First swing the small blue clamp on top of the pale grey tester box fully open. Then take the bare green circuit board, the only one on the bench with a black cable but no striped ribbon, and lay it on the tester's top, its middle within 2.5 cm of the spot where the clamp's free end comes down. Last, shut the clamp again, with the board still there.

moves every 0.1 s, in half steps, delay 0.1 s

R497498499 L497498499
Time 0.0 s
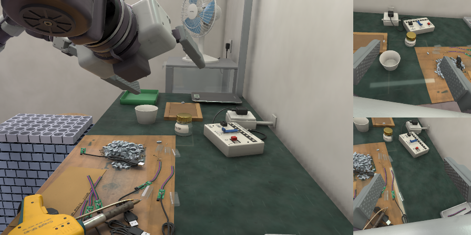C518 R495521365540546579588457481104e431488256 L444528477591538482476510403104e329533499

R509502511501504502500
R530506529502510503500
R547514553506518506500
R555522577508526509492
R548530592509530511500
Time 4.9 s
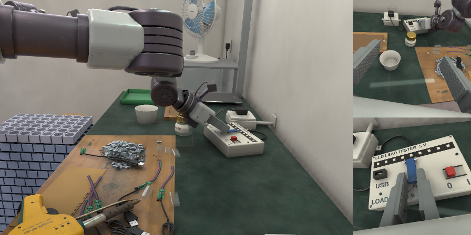C518 R540574445580555523528500404016e488509370 L444528477590538482476510403104e329532499

R513468501498500508500
R519470504496500509500
R525472506496500509500
R528478506498500508500
R528484506498500508500
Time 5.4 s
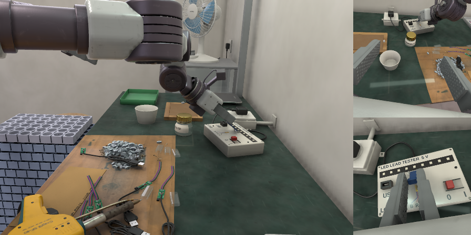C518 R544567446576561522528499404016e488504371 L444528477591538482476510403104e329532499

R522490505498500508500
R519494504499500506514
hold
hold
hold
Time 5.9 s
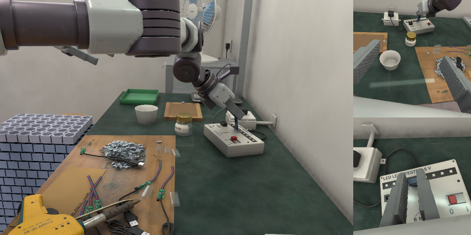C518 R549565448572566521528500404016e487502373 L444528477591538482476510403104e329532499

hold
hold
hold
R499498498
hold
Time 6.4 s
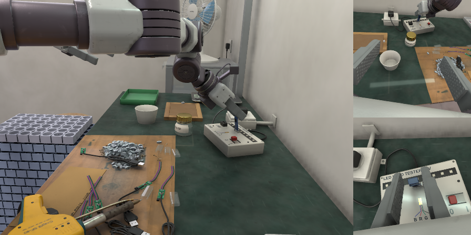C518 R549565448572566521528500404030e487502373 L444528477591538482476510403104e329532499

hold
hold
R481480493500498500500
R459464488500494500500
R434452485502484499500
R417456484502472499500
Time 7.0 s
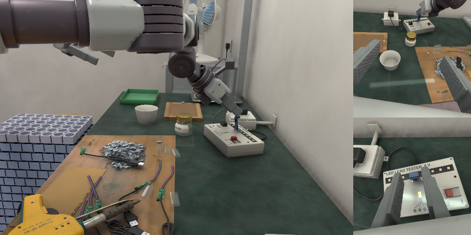C518 R542560446571565525534500406030e489499368 L444528477591538482476510403104e329532499

R407464480502464499500e518480427
R403472481502460499500e515482427
R397480479502460499500
R396486480503462501500
R394490481503462501500
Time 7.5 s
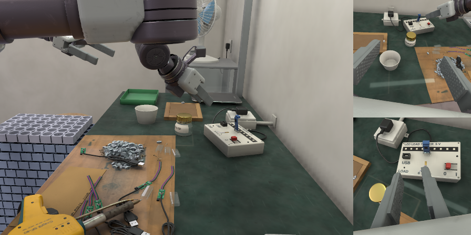C518 R517553442560564549562501422030e493495350 L444528477591538482476510403104e329532499

R394494481500460500500
R394498481502460499500
R393502480502460499500
R393506480503460501500
R395508483503460501500e502514461
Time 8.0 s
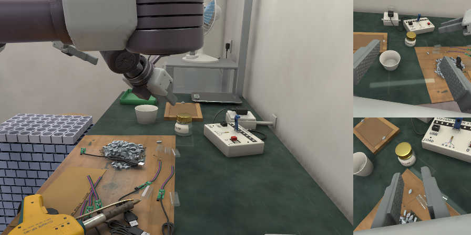C518 R494553438543562565583501444030e493497340 L444528477591538482476510403104e329533499

R399512485502462499500e498522466
R402516490502460499500e498532466
R409518493502460499500
R411526494503460501500
R412528496503460501500
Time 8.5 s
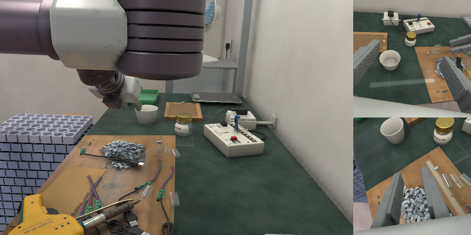C518 R470557435520561577597501475030e493503332 L444529477590538482476510403104e329533499

R413536493503460501500
R412546487502460499500
R413552479503462498500
R417554469504468500500
R426552464503474501500
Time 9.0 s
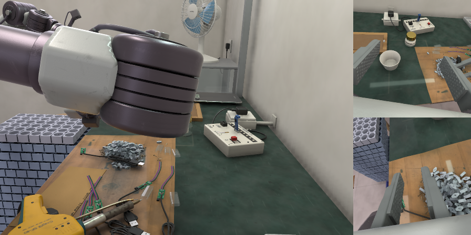C518 R448568432494559580600500508030e492517325 L444528477590538482476510403104e329532499

R446548466500484500500
R464538473
R480522484
hold
hold
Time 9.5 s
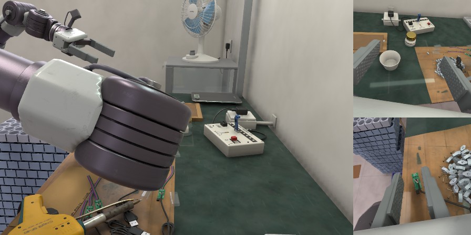C518 R438577426486559580599500517030e488528319 L444528477590538482476510403104e329532499

hold
hold
R504506510500500500497
R507514519500500500493e502510515
R502524515e499516513
R493528504500502500500e495524503
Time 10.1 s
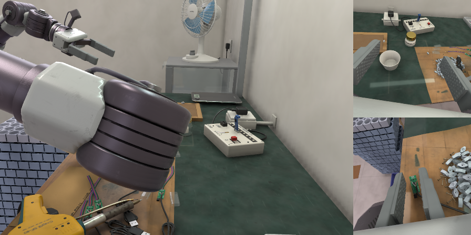C518 R439580429486559579599500517023e488530321 L444528477590538482476510403104e329533499

R492524498e493522500
R493516497e494516499
R499508498e496508498
R499506498502500499485e499504498
R498504501e500504500
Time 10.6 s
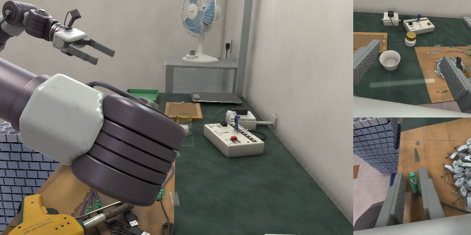C518 R438584429487559580599500516021e486534321 L444528477591538482476510403104e329533499

R500504500500500500500
hold
hold
hold
R502502499500500500496
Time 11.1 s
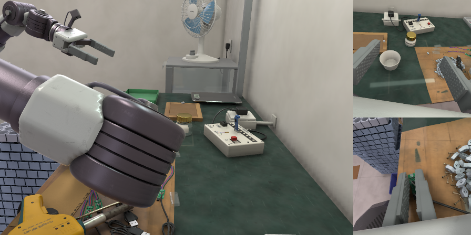C518 R438584429486558580599500517012e486534321 L444528477591538482476510403104e329533499

hold
hold
hold
hold
R513486501493502497500
R525468503489502497500
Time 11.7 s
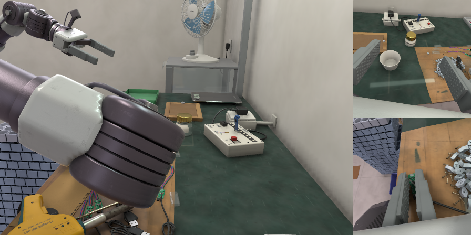C518 R438584429486559580599500517012e487533321 L444528477591538482476510403104e329533499

R540444503485504498500
R551430499482506497500
R561414492483510496500
R566408485487512499500
R572406479493514500500
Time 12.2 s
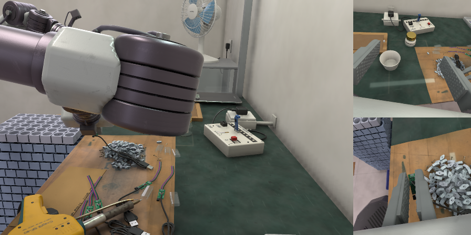C518 R448571429491567573599500512011e492515327 L444528477591538482476510403104e329533499

R572410476497514499500e494430457
R567424472503514501500e486454440
R559438470509514499500e480476427
R554456469513512499500
R553466472516512499500
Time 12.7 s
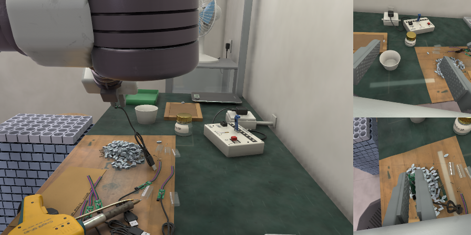C518 R466551423500568574600500500012e490500314 L444528477591538482476510403104e329533499

R551474475516512499500
R545474481513514499500
R536466487509514499500
R528460492504514500500
R524466497500512500500
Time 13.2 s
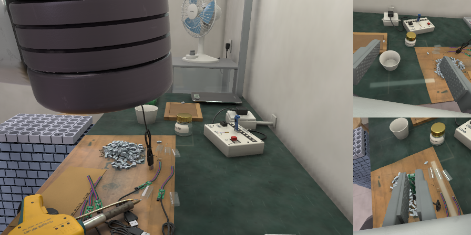C518 R479542417510558581599500488011e484501299 L444528477590538482476510403104e330533499

R524474501499512498500
R534482502499514498500
R547486504500514500500
R564488505500514500500
R577490506500512500500
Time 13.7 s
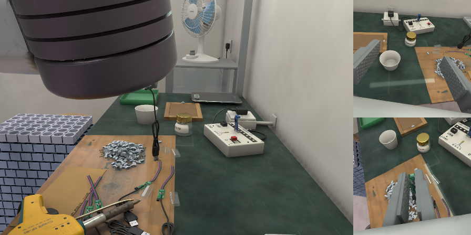C518 R488537418519559579597500477011e485499301 L444528477591538482476510403104e330533499

R589492506499512498500
R594496507500514500500
R591500507502514499500e507498515
R581506506502514499500
R570508503499514498500
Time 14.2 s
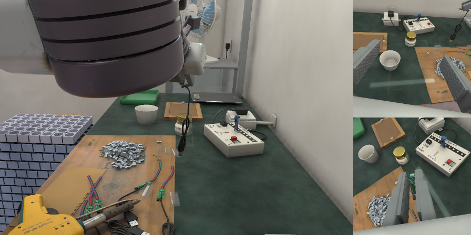C518 R511536420527559576594500466011e486499304 L444528477590538482476510403104e329532499

R556512503499514498500
R540512501499514498500
R529516501500514500500
R519528504500512500500
R513540513502512499500
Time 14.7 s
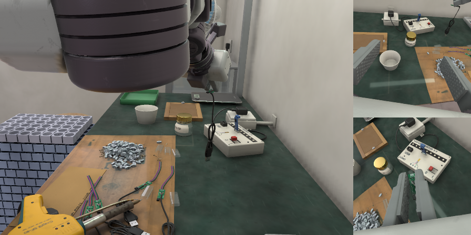C518 R524540420536559572590500455011e488500308 L444528477590538482476510403104e329533499

R517536532502514499500
R524528553500514500500
R530534571500512500500
R533550576499512498500
R530570571499510498500
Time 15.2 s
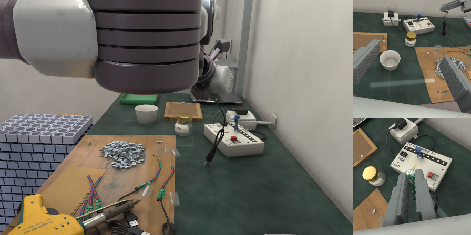C518 R530550432543559568584500446011e492505324 L444528477590538482476510403104e329533499

R525578562502508499500e507538576
R520576551e503536562
R514568541
R509552530
R507538522
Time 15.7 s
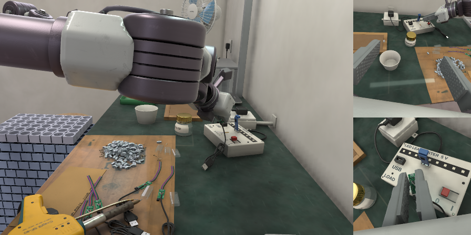C518 R536569447547559566582500442011e493513338 L444528477590538482476510403104e329533499

R503518512
R499506503
hold
hold
hold
hold
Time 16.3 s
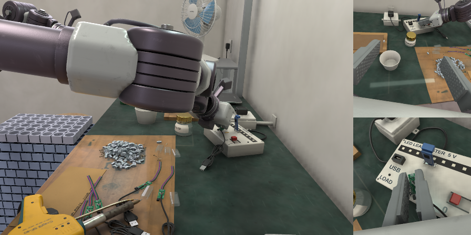C518 R537573449547559566582500442011e493515340 L444528477590538482476510403104e329533499

hold
R497496499
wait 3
R500508504
R503514508
R501516506
R500508500500502500515
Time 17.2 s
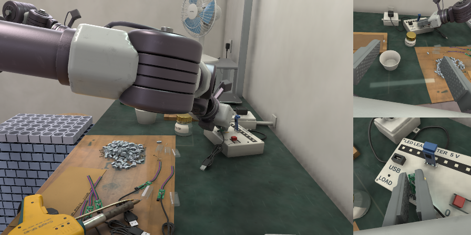C518 R537574450547559566582500442011e493516342 L444528477590538482476510403104e329533499

R498500497
R495494496
hold
hold
hold
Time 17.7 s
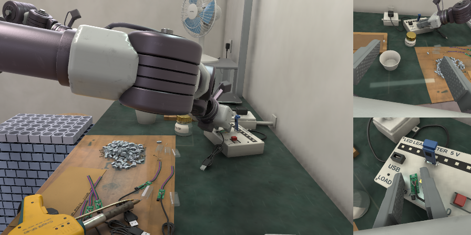C518 R537575450547559566581500442027e493516342 L444528477590538482476510403104e329533499

hold
hold
R499498498
hold
hold
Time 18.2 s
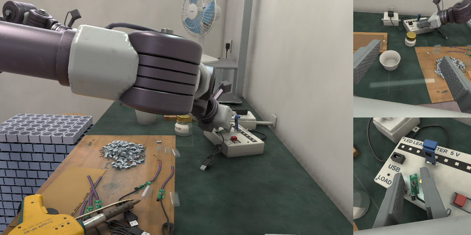C518 R537575450547559566581500442027e493516342 L444528477591538482476510403104e329533499

hold
hold
hold
R499490498498506501500
R500480496498516501503
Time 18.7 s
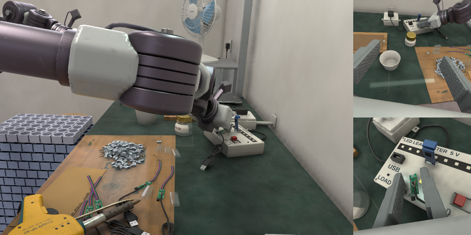C518 R537575450548559565580500441027e493516342 L444528477590538482476510403104e329533499

R500474496498528501500
R500474493497534502500
R503474493498538504500
R506476491496540505500
R510478489496542505500
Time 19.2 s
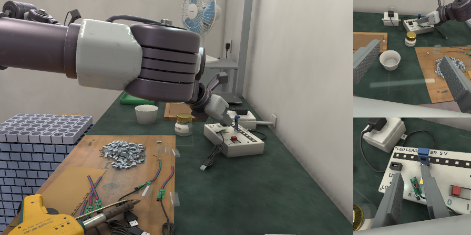C518 R538569448562562548560501420030e493513351 L444528477591538482476510403104e329533499

R513478490496542505500
R516482492496542505500
R523488495495540503500
R529492498497530502500
R534494502498518501500
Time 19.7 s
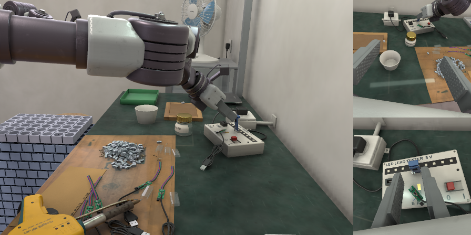C518 R544565447572565524531500405030e489511368 L444528477591538482476510403104e329533499

R530494503
R523494502
R510496501
R503498501
hold
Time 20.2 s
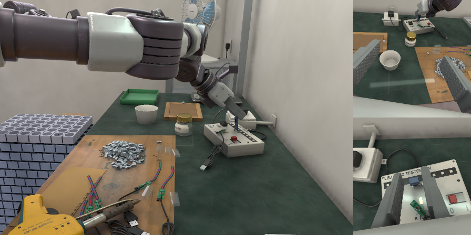C518 R549565448572566521528500404030e488510371 L444528477591538482476510403104e329532499

R499500498500500500484
hold
R498498497
hold
hold
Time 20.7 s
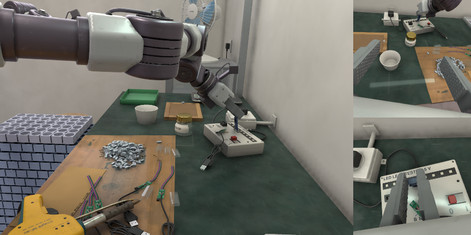C518 R549565448572566521528500404016e488510371 L444528477590538482476510403104e329533499

hold
hold
R491498496501500497500
R481500493501500494500
R470506490503500493500
R465512489504500491500
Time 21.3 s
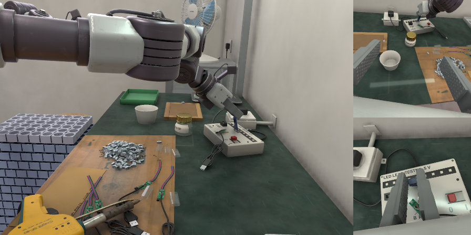C518 R547565447574564522528500404016e488511370 L444528477590538482476510403104e329533499

R468520490504500491500
R473526491502500492500
R479530492502500492500
R485530495501500494500
R493526497501500494500
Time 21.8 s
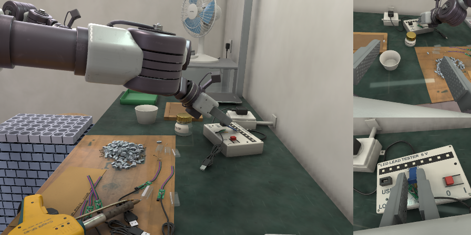C518 R540570445579557523528500404016e489516367 L444528477591538482476510403104e329533499

R498516497502500496514
R499508498
R499500498500500500500
R499496498
hold
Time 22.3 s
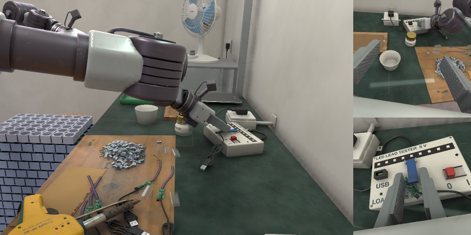C518 R539574445580555524528500404030e488518366 L444528477590538482476510403104e329533499

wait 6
R498498497
hold
hold
hold
R481472493
R465448489499500503523e499486510
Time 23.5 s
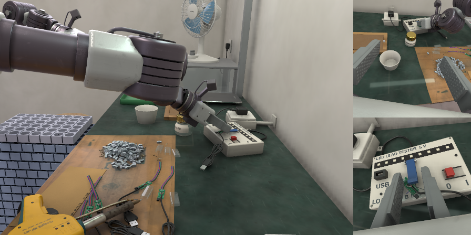C518 R539573445580555524528500404030e489518366 L444528477591538482476510403104e329533499

R462436488e498480515
R464442492e500464523
R467448492e499420532
R467448492499500503523e494380532
R465440486e485366533
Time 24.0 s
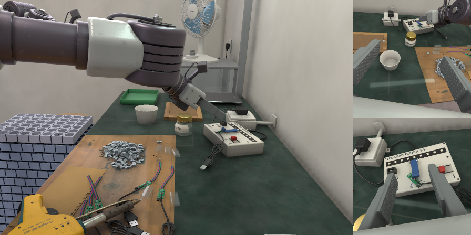C518 R530560443579556524529500404055e488503370 L444528477590538482476510403104e329532499

R463438483498502504500e476376527
R474456485e479418520
hold
R500498496
hold
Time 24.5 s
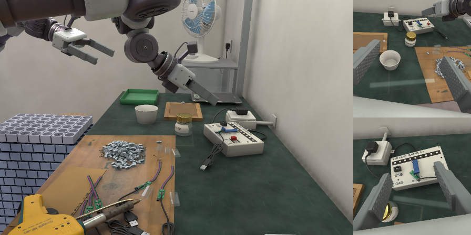C518 R525550441579557523529500404070e485485373 L444528477591538482476510403104e329532499

hold
hold
hold
hold
hold
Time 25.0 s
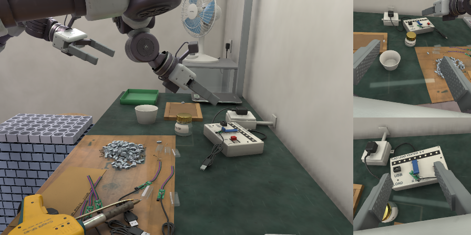C518 R525550441579557523528500404070e485485373 L444528477591538482476510403104e329532499

hold
hold
hold
hold
hold
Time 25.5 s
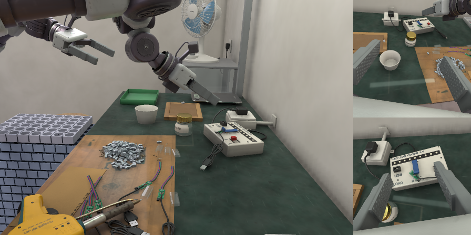C518 R525550441579557523529500404070e485485373 L444528477591538482476510403104e329532499

hold
hold
hold
hold
hold
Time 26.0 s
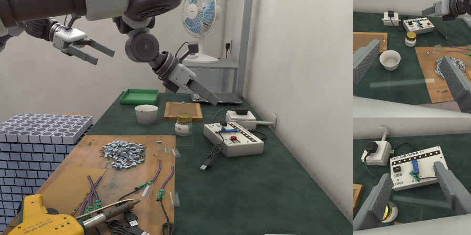C518 R525550441579557523529500404070e485485373 L444528477591538482476510403104e329532499

done
